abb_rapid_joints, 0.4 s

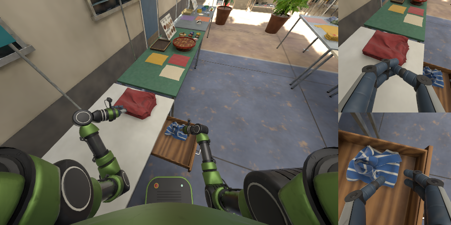R joints -4 -6 99 35 -69 80, 523 -151 812, 43 -10 -90, -6 -99 8, 40, tips 0 -29 146, 12 28 147, -12 28 147. L joints 30 2 129 63 -104 68, 536 301 1095, 76 -8 -64, -10 -99 0, 0, tips 0 1 139, 12 0 144, -12 0 144. Torso joints 673. Base. Head 0 55. Camera 105 1 1668, 57 0 -82, 0 -100 0
T_ROB_R: MoveAbsJ [-3.6,-6.0,99.2,35.3,-68.8,80.5], vmax, fine, tool0;
T_ROB_R: g_MoveTo 39.6;
T_ROB_R: Set_thumb [0.0,-28.9,145.8];
T_ROB_R: Set_index [11.5,27.7,146.9];
T_ROB_R: Set_middle [-11.5,27.8,146.7];
T_ROB_L: MoveAbsJ [30.1,2.4,128.8,63.4,-104.5,67.7], vmax, fine, tool0;
T_ROB_L: g_MoveTo 0.0;
T_ROB_L: Set_thumb [0.0,0.7,139.4];
T_ROB_L: Set_index [11.5,0.1,144.3];
T_ROB_L: Set_middle [-11.5,0.1,144.3];
Set_torso [673.0];
Set_base [0.0,0.0,0.0];
Set_head [0.0,55.0];

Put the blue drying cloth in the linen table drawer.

T_ROB_R: MoveAbsJ [-9.3,-6.6,97.5,30.1,-54.9,99.2], vmax, fine, tool0;
T_ROB_R: g_MoveTo 39.7;
T_ROB_R: Set_thumb [0.0,-29.0,145.8];
T_ROB_R: Set_index [11.5,27.8,146.9];
T_ROB_R: Set_middle [-11.5,28.0,146.7];
T_ROB_L: g_MoveTo 0.3;
T_ROB_L: Set_thumb [0.0,9.6,142.5];
T_ROB_L: Set_index [11.5,-4.9,147.3];
T_ROB_L: Set_middle [-11.5,-4.9,147.3];
Set_base [-0.2,0.1,0.0];
Set_head [0.0,54.8];
